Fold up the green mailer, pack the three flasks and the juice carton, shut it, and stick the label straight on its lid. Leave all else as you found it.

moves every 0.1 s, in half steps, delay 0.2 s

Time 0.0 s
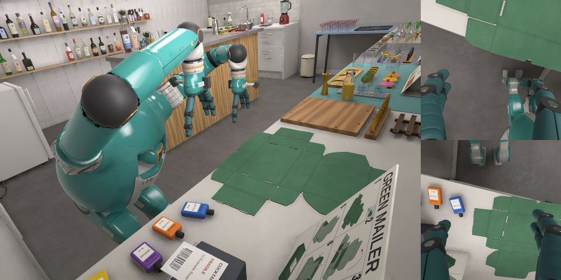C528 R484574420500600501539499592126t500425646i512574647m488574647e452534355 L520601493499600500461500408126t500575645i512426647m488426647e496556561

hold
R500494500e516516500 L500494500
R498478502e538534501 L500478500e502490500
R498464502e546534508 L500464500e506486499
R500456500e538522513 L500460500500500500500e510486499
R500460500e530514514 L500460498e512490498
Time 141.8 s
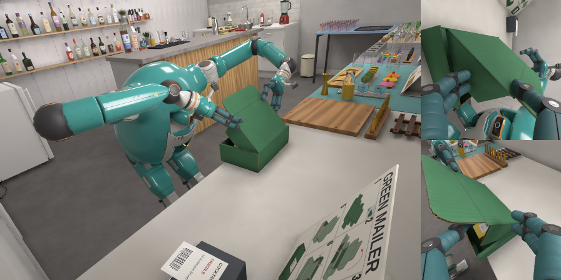C528 R509585444576556534539504408065t500458646i512540647m488540647e401553386 L548595488448545427464412471065t500542646i512460647m488459647e552553598

R512510500526472482500e504578487
R512508500525472480500
R512512500533472487500
R514514500542474498500e533616501
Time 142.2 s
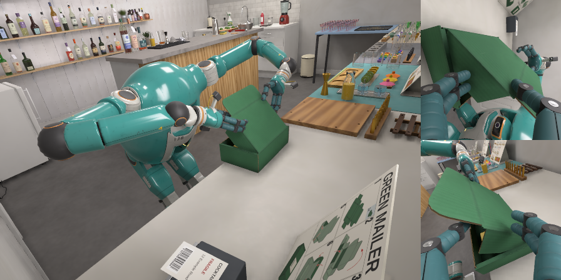C528 R512587444571537559558515420065t500458646i512540647m488540647e399565384 L548595488448546427464412470065t500542646i512460647m488459647e552553598

R512512500539482503500e529600508 Lt500497499
R504506501520492501500
R500502502
L500500502t500498500
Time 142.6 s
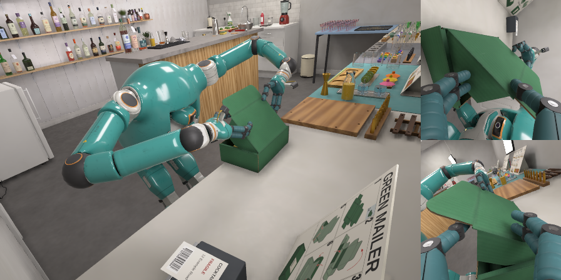C528 R514589444561516577570533437065t500458646i512540647m488540647e405588384 L548595488449546427464412470063t500540645i512460647m488459647e552553598

Lt500499500
hold
Rt500496500i500504500m500504500 L503494504502498500500t500503500i500496500m500497500
R497500505t500488500i500513500m500513500 L514468516508486503500t500508500i500492500m500493500
R493498507t500483500i500521500m500520500e496506501 L526440527519474503500t500509500
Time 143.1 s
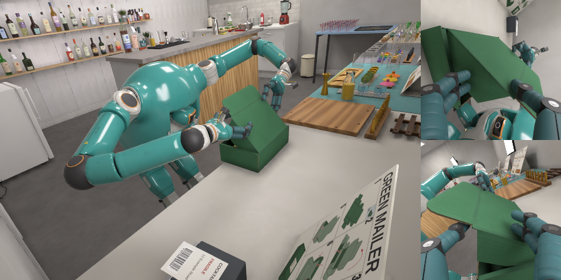C528 R514589444561516578571533438066t500458646i512541647m488541647e405589385 L549594488449546427464412469065t500541645i512459647m488459647e552553598

R491498507t500475500i500521500m500526499e494508501 L529426518529466508500
R491498507t500477500i500521500m500524499e496508503 L528424500538462511500
R494496503t500487500m500518498e498504502 L524428486542458512500t500501500
R494500503t500495500i500508499m500515496 L515432480546454514500
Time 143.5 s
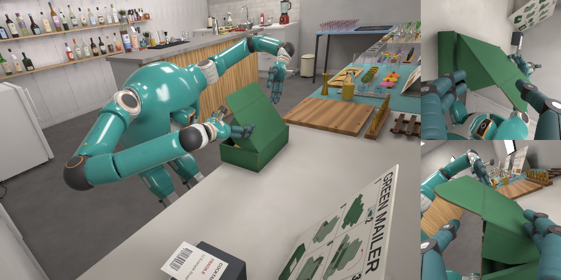C528 R512588446561516578571533437111t500435646i512562647m488565647e405590385 L554582492462556427476417449079t500549645i512452647m488453647e548551603

R495498505t500496499 L502442469546452514500
R495498505t500498499m500504498 L486456458546452514500
R496498503m500499501 L474468449548452513500e530452397
R496498503m500497502 L470474444549450515500e520444386
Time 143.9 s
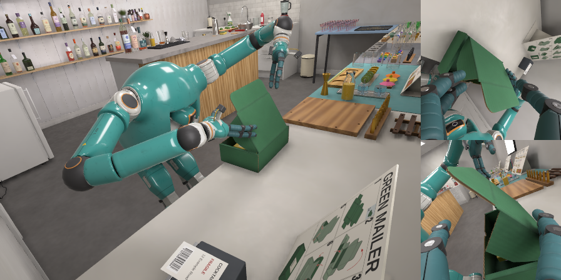C528 R511588447561516578571533438126t500425646i512574647m488585642e404591385 L556568487478577439506439421080t500550645i512452647m488453647e553546593

R495498505m500495503 L465480438548450513500e508442376
R495498505m500491504 L458486433548452513500e495442365
R495498505m500491503 L449498427544456512500
R495496505m500492502 L442514417538460511500
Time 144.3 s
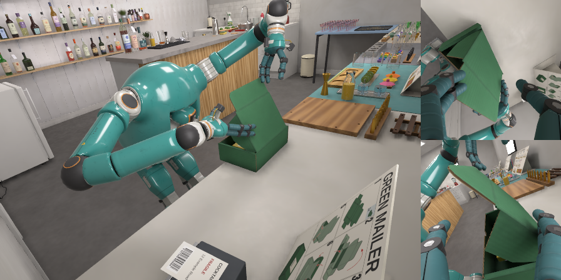C528 R510587448561516577571533437126t500425645i512574646m488581644e403590385 L549563472487594469547478414080t500550645i512452647m488453647e557531561

R497498505m500495501 L437526414534464509500
R497498505m500496501 L437528414532468510500
R495498505 L437530424527472508500
R495498505 L437530440525474508500
